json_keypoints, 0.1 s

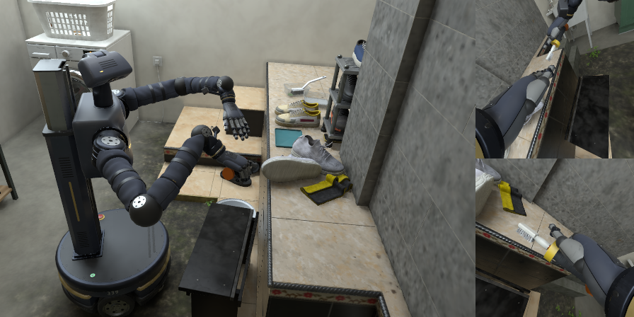R 516 -375 832, 17 -12 -98, 89 -41 21, 0, tips 65 96 78, 21 42 88, 5 38 83, -11 38 76, -29 41 67. L 537 -64 856, -10 -17 -98, -24 96 -14, 28, tips 55 -104 75, 26 -140 101, 4 -154 102, -18 -145 98, -40 -123 85. Base. Camera 223 -1355 1564, 23 82 -53, 97 -24 6
{"right": {"points": [495.7, -361.4, 949.4, 507.6, -371.3, 830.0, 525.3, -379.5, 834.1], "thumb": [65.3, 96.0, 78.3], "index": [21.0, 41.6, 88.1], "middle": [4.7, 37.8, 82.6], "ring": [-11.4, 37.8, 76.0], "little": [-28.5, 41.0, 67.4]}, "left": {"points": [549.1, -44.6, 973.8, 531.2, -41.2, 852.7, 542.8, -87.6, 859.3], "thumb": [55.1, -103.7, 74.6], "index": [26.5, -140.4, 100.8], "middle": [4.4, -153.6, 102.0], "ring": [-17.9, -145.1, 97.6], "little": [-39.8, -122.7, 85.0]}, "base": [0.0, 0.0, 0.000]}

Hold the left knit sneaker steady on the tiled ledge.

{"right": {"points": [495.7, -361.1, 949.9, 507.5, -371.0, 830.5, 525.3, -379.3, 834.6], "thumb": [64.1, 95.4, 80.0], "index": [21.1, 40.6, 82.2], "middle": [4.7, 37.9, 75.8], "ring": [-11.3, 37.1, 72.2], "little": [-28.6, 40.5, 65.7]}, "left": {"points": [549.4, -44.4, 973.7, 531.3, -40.9, 852.7, 543.0, -87.2, 859.2], "thumb": [55.8, -103.8, 74.7], "index": [27.1, -143.1, 97.1], "middle": [4.5, -152.7, 102.1], "ring": [-17.8, -145.2, 97.5], "little": [-39.8, -122.7, 84.9]}, "base": [0.0, 0.0, -0.016]}
